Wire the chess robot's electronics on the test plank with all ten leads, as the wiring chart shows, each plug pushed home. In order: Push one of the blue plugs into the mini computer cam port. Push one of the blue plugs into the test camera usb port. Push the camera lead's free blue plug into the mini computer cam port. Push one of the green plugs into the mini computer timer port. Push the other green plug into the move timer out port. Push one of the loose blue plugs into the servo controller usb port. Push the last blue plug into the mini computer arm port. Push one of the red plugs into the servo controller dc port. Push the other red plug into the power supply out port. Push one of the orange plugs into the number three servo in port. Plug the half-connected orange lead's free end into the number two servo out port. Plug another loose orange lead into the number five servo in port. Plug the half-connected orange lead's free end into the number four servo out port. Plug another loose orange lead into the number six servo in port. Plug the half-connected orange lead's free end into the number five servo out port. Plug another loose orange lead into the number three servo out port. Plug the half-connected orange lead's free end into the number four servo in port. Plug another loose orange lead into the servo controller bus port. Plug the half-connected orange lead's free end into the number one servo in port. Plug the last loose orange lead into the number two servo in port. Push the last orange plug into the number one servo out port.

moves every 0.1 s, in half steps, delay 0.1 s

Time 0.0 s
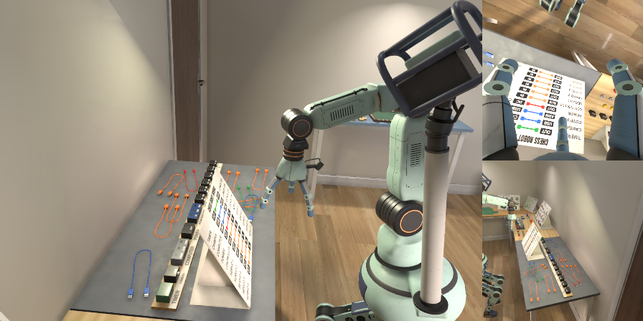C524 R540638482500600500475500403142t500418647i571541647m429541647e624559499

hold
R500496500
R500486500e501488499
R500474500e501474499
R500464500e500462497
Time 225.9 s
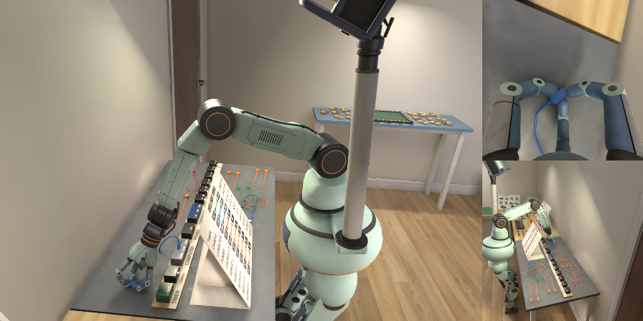C524 R416707463458584466414475544014t500483632i510506629m487510631e484579492

R498504500t500506497m505494497
Rm505493496
Ri499499500m505492496
hold
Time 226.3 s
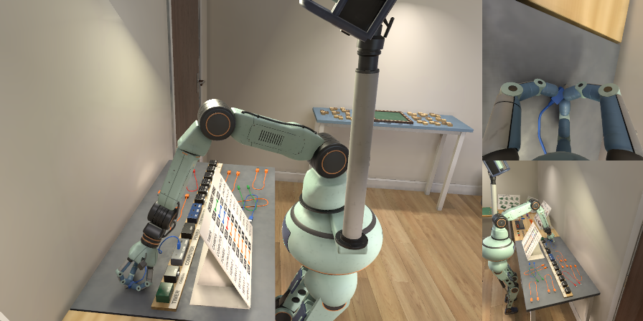C524 R416707463458584466414475544012t500484631i508505628m488511631e484579492

hold
hold
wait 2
R500476500
R500452500500502498500
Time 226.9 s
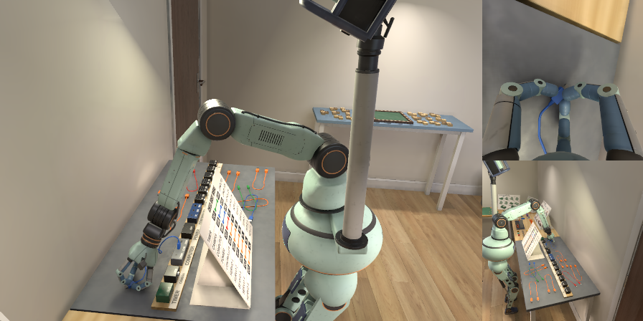C524 R417707463458584466414475544011t500484632i507504628m488511631e484577493

R502450500498504490500m504491496
R509466502496506484500t500504499i503501502m501493498
R511476504498506482500t500502499i505503503m499494499
R515478505499508480500
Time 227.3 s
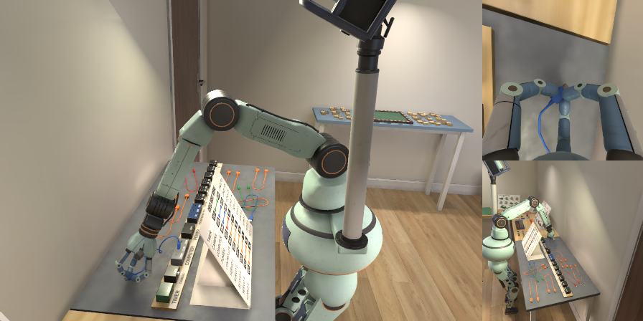C524 R418697463464587466414482547012t500484633i508505629m487510632e487570494

R520482506500510473500
R524484507499512469500m502496498
R529486508501514459500t500503498i499500500m504496497
R533484509505516450500i498499499m505496496
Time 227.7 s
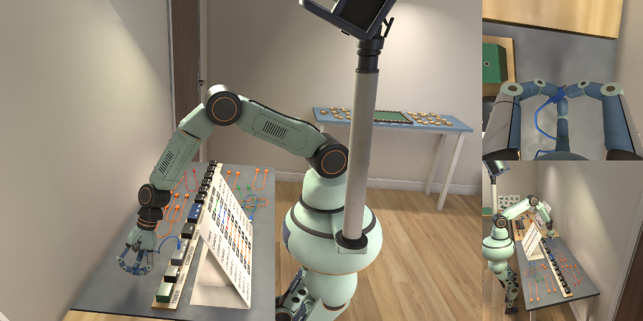C524 R423694464480592467416500554016t500483632i512507631m485509633e488568494

R533482511509518442500t500504498m505495496
R533482511512520438500i498498498m506495495
R533484511518520436500t500505497i498498498m506494495
R535484510522520435500i498499499
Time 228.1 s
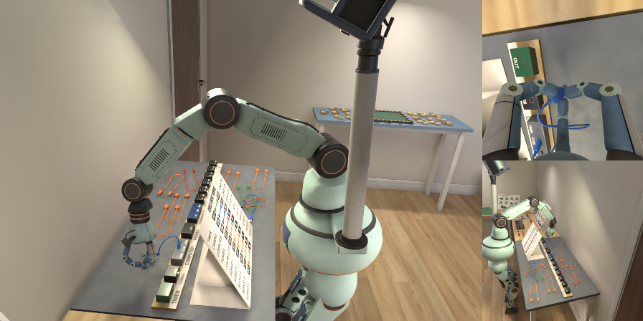C524 R431690467517595475431530566013t500484632i510506629m486509632e485575494

R537482510524520437500
R541482509529520440500
R552488511533518441500t500505498m505493495
R556500512533518447500
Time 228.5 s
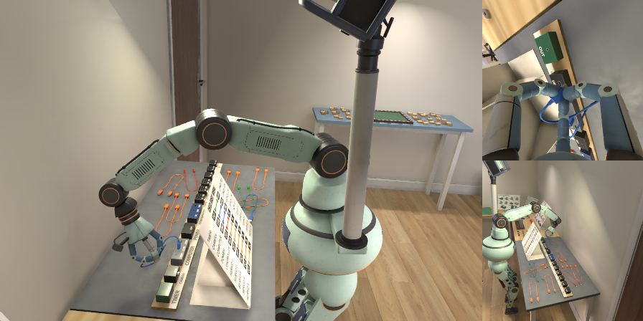C524 R441685470555583488459540582012t500484632i508505629m487510632e480593491

R541526507520512464500t500506497i499499499m506494496
R519546502509504484500
R506538501t500505498i500500501m505494497
Rt500503498i502501502m502495498
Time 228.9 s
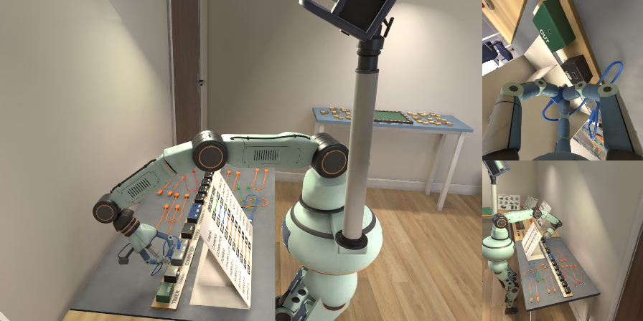C524 R448691472571571494473535590011t500485632i507504628m488511632e479606490

Rt500503499
Ri502501502
R500502498502500500500m502495498
R501508498510504500500
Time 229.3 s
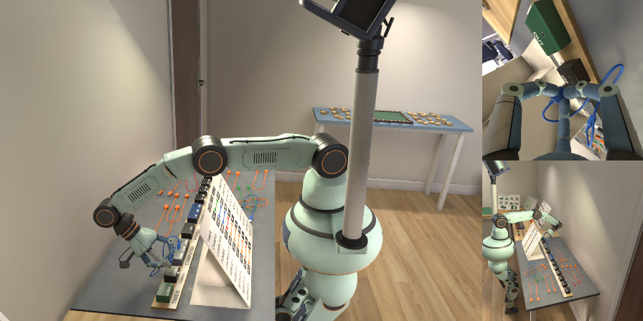C524 R448692472571571494473535590012t500484633i509505630m488510632e479607490

R506512499518506500500
R506510499515504501500
R502508500
hold
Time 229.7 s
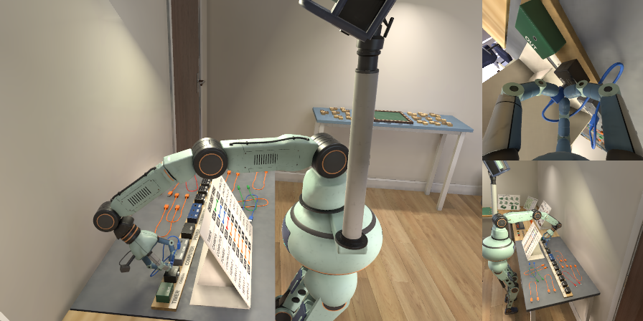C524 R449694471570571498476526593013t500484633i510506631m488510633e479608488

hold
hold
R497500497
R495500495
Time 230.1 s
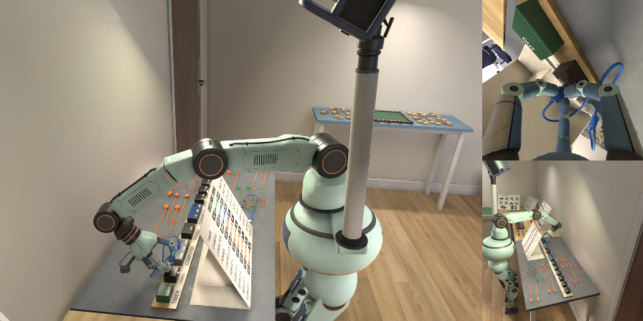C524 R449694471570571498476526593013t500484633i510506631m488511633e479608488

R497502497
R500504498
hold
R500502500
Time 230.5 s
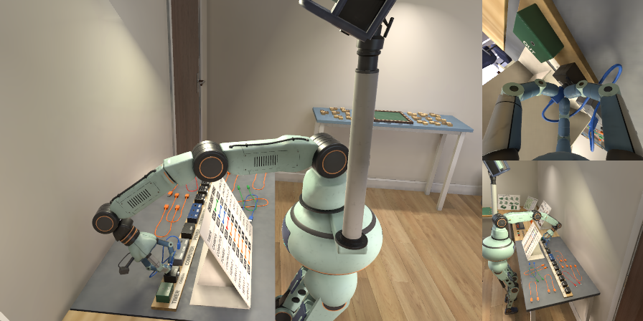C524 R449695471570571498476526593013t500484633i510506631m488511633e479610488

hold
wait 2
R498502500
hold
R499504502
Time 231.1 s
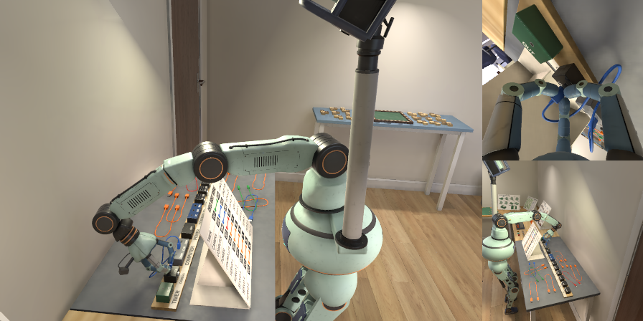C524 R448695471570571498476526593013t500484633i510506631m488511633e479611488

R500504502
Rt500504498i499500500m503495498
hold
hold
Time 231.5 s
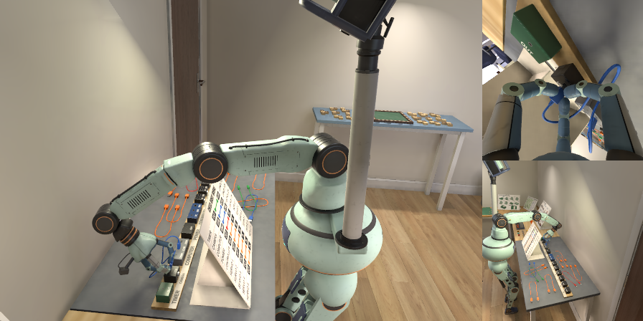C524 R448695471570571498476526593012t500484633i509506631m487510633e479611488

hold
R500500500t500505497i499499498m505494496
R500498500t500506497i498499498
R502498501t500505497i499499499
